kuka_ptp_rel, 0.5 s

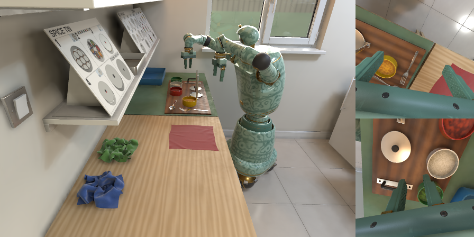R joints 136 46 -101 97 -110 119 -95, 551 -244 190, 0 1 -100, 97 26 1, 31. L joints 146 44 -97 112 163 -120 110, 455 180 239, 0 0 -100, 0 100 0, 110. Torso joints 154. Base. Camera 984 1498 676, -18 -86 -47, -98 19 2

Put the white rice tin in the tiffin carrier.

R: PTP_REL {A1 -8.38, A2 -2.36, A3 0.04, A4 -7.29, A5 -2.61, A6 -5.97, A7 13.29}
R: GRIP(28.0)
